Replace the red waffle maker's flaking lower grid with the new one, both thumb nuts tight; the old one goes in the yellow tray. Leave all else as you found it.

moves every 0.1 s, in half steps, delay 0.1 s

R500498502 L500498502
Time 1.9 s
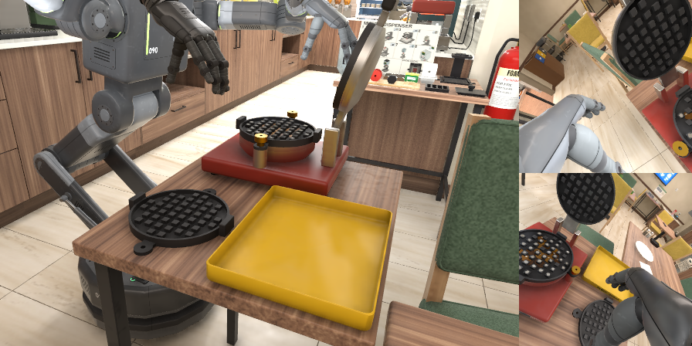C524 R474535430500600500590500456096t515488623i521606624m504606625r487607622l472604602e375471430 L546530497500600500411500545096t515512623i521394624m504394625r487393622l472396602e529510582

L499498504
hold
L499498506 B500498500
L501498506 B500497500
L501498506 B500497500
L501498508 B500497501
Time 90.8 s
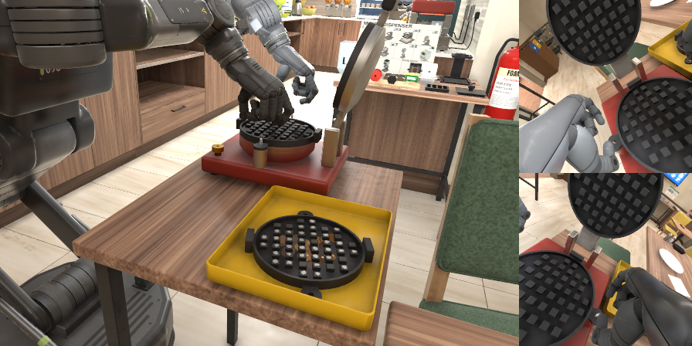C524 R507556437504599510592500461017t517524606i517569608m506543574r490540566l479539559e442508372 L526556481496599490408500539016t517475606i517431608m506457574r490460566l479461560e474498568

hold
hold
hold
R496496497
R495496495 L496498497
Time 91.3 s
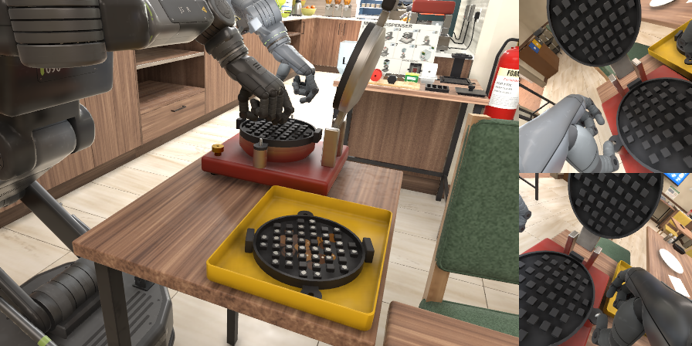C524 R507556437504599510592500461017t517524606i517569608m506543574r490540566l479539559e442508372 L526556481496599491408500539016t517475606i517431608m506457574r490460566l479461560e474498568

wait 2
R498498500
hold
Lt500500501i500499502m500500501
Lt501506508i499492510m499499511r500501505l500500501
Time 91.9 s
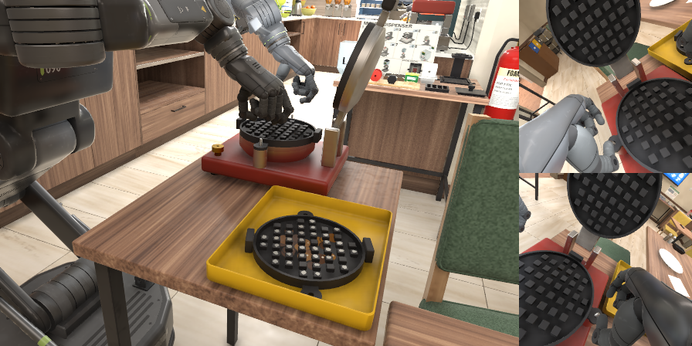C524 R507556436504599510592500461017t517524606i517569608m506543574r490540566l479539559e442508372 L526556481496599491408500539016t517475606i517431608m506457574r490460566l479461560e474498568

Lt501518516i501478516m498490531r499499525l501503513
Lt500530515i503471513m498462546r497473550l499491537
Lt500528508i504478506m498441537r497443548l493458546
Lt498518501i504490501m500457518r499444527l491438528
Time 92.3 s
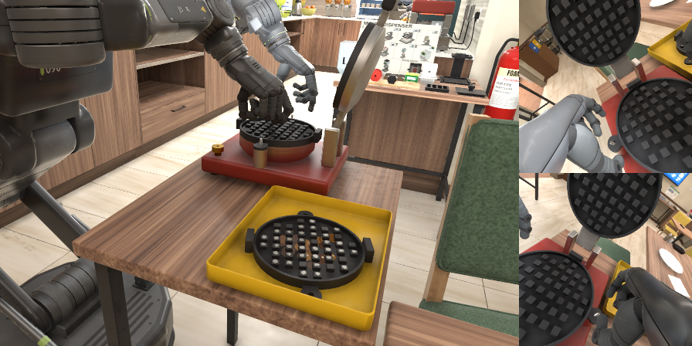C524 R507556436504599510592500461017t517524606i517569608m506543574r490540566l479539559e442508372 L526556481496599491408500539067t518500624i518403625m504434618r488448609l479459589e474498568

Lt498508498i502495498m500475501r500462505l495450505
Lt498503499i501496499m500489499r500482498l499474493
Ll500490495
hold
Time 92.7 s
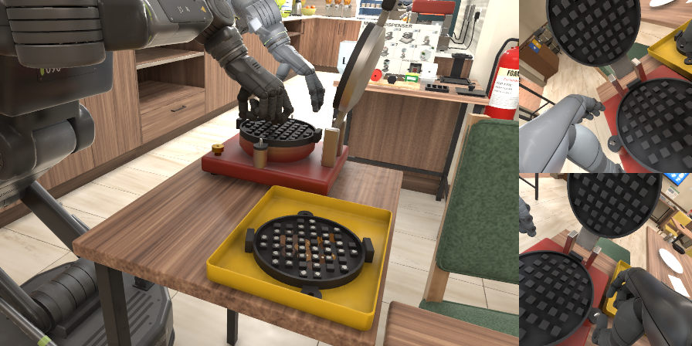C524 R507556436504599510592500461017t517524606i517569608m506543574r490540566l479539559e442508372 L526556481496599491408500539096t516512623i521394624m504395625r487395622l472399604e474498568

hold
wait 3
Rt500497506i499505508m500500507r500499502
Rt501486515i500518516m499506526r500497515l501497508
Rt499473517i501529515m498531545r498516544l500502530
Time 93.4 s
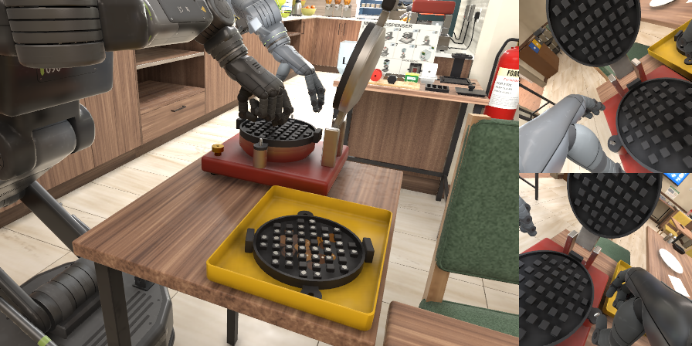C524 R507556436504599510592500461021t517522610i516573614m506543579r490539568l479539560e442508372 L526556481496599491408500539096t515512623i521394624m504394626r487394622l471396602e474498568

Rt499471510i504525507m499556541r497551552l496530547
Rt499479502i502512501m501549523r498565535l492558535
Rt498489498i502505499m499533504r500543511l492555512
Rm499515499r500519498l498532496
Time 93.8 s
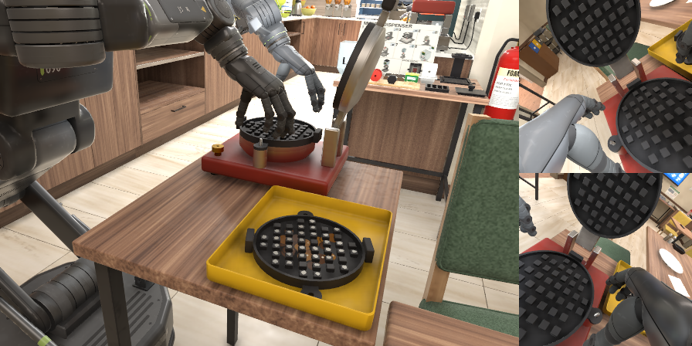C524 R507556436504599510592500461094t517490624i520605625m505595626r487593624l473580610e442508372 L526556481496599491408500539096t515512623i521394624m504394626r487394622l471396602e474498568

Rr500509498l500513495
Rl500508496
hold
hold
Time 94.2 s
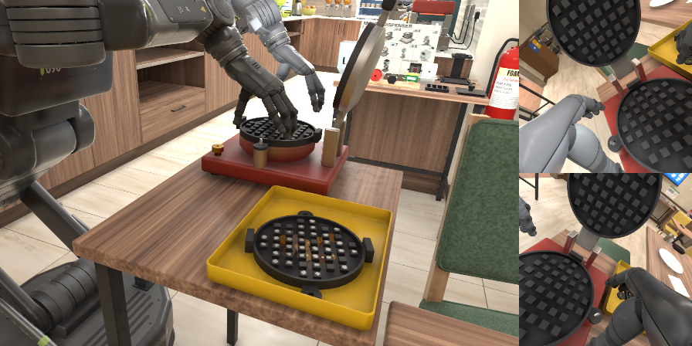C524 R507556436504599510592500461096t515488623i520602625m504606625r488606621l472603603e442508372 L526556481496599491408500539096t515512623i521394624m504394626r487394622l471396602e474498568

hold
R491498503500496500500t500508502i501500500m500497500r500497500l500498501 L492496501500498500500t500493502i500506502m500502500r500502500l501502501
R485498506498492500500t500513502i501495500m500492500r500492500l501494503 L488496502500496498500t500488502i500512502m500508500r500507500l501506503
R481498507498488500500t500516501i500491500m500487500r500488500l501492504 L483496505502494498500t500485501i500514501m500512500r500511500l501508504
R476498508498486500500t500512500i500494499m500487500r500488500 L481498507502494500500t500489500i500510500m500511500r500511500
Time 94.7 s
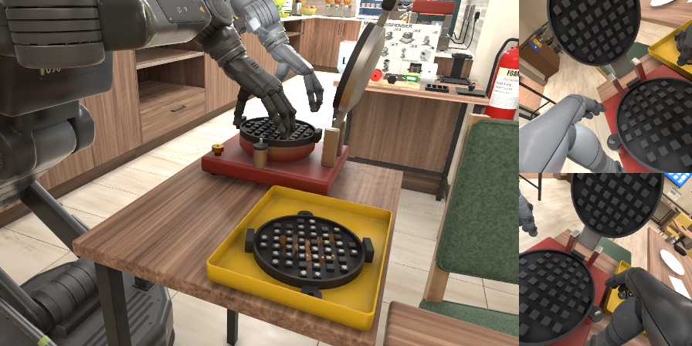C524 R506556437503599509593500464091t515495624i521598627m504603625r488603621l472602604e441508371 L525556481496599491407500538092t515506625i521400626m504397626r487397622l472399604e474498568

R472498512498484500500t500510500i500496498m500488500r500488500l500495502 L474498508502494500500t500491499i500508499m500512500r500511500l500506503
R471498514498482500500t500511500i500494499m500488500r500488500l500494503 L472498508502492498500t500490500i500510500m500512500r500511500l500508503
R471498514498482500500t500513500i500490500m500488500r500488500l500491503 L468498511504490499500t500487500i500510500m500512500r500511500l500509502
R470498511498482502500t500511500i500489500m500488500r500488500l500487502 L464500512504490499500t500488500i500512500m500512500r500512500l500511501
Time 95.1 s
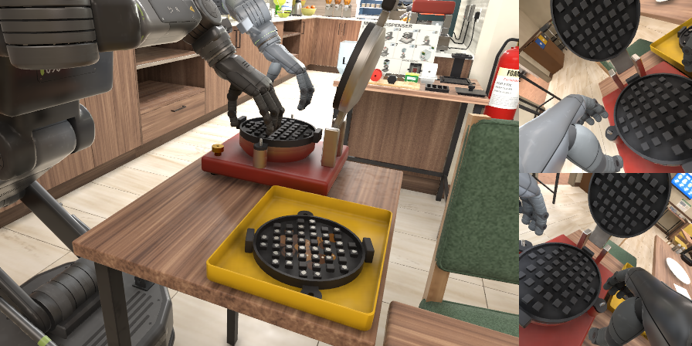C524 R501556439503600508597499475062t515510625i521589626m504586625r488586621l472594607e440508370 L520556483497600492406500533063t515492624i521415626m504413626r487412622l472408608e473499570

R470498511498482502500t500503500i500489500m500490500r500490500l500486501 L459500514504488501500t500491500i500510500m500511500r500512500l500512500
R469498513498480500500t500502500i500490500m500495500r500495500l500490500 L457498513504488501500t500496499i500504499m500502499r500508500l500510500
R469498513498480500500t500502500i500495500m500497500r500497500l500497500e495492493 L457498513504488499500t500501500i500502500m500502500r500502500l500501500e491496507
R470498511498482500500t500499500i500499500m500499500l500497500 L459498514504488499500t500501500i500502500m500501500r500502500l500503500e493494505
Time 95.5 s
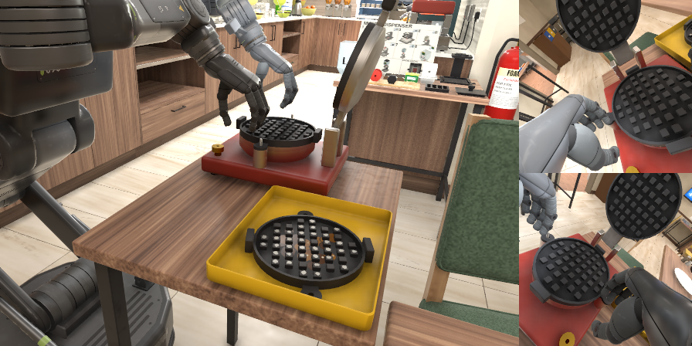C524 R495556442501600506599499488040t515519625i521575626m504573625r488574622l472577610e439508368 L512556486498600494403500525038t515479624i521427625m504425625r487426622l472423609e471499572

R470498511496482499500t501507499i500496499m500497500 L464500512504490501500t500490498i500507499m500505499l500502500
R471498514496482499500t500502500i500498500m500499500l500500499 L468502511504490501500t500499500i500501500m500502500l500501500
R471502514498482502500t500507499i500496500m500499500l500499500 L472504510504492501500t500495500i500502500m500502500l500501500
R472502512498482502500t500498500i500501500m500501500 L477506506502492498500t500503501i500497501m500500501
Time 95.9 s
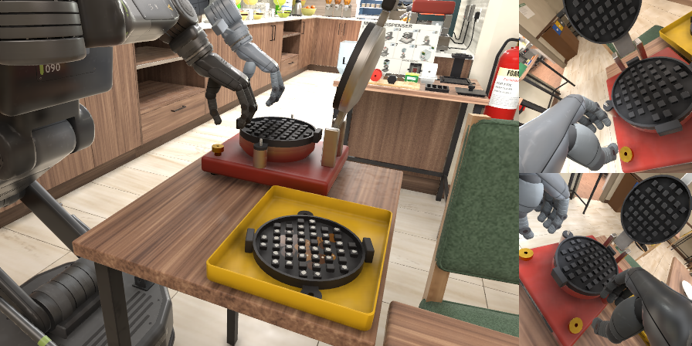C524 R489556445501600504600499502032t515523624i521571625m504571625r488572622l472575609e438506367 L505557489499600497401500517030t515475623i521431625m504428625r487428622l472425609e470499573

R474508510498484500500t500498500l500499500 L481512505502494498500i500498500
R478512509498484500500 L483516503502494500500
R483518505498484500500 L488518502502494500500
R489522504498484500500 L492520501502492500500
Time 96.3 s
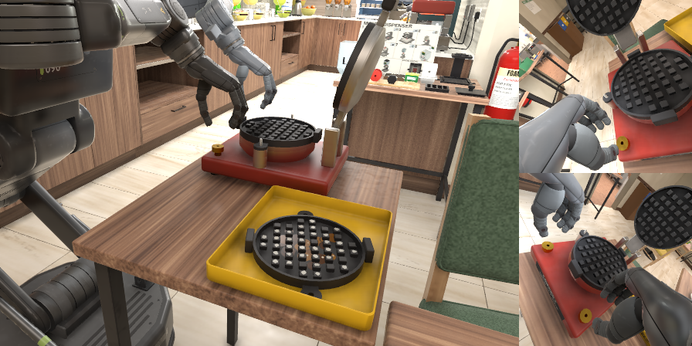C524 R484558447500600502599500514034t515522624i521572625m504572625r488572622l472574609e438508366 L501559491500600498401500512034t515477624i521428625m504428626r487428622l472426609e470500573

R494524501498484500500 L496520499502492500500
R496522501498486500500 L496518497502494498500
R498518500498488500500 L498514498502496498500
R498512500500492500500 L498508500
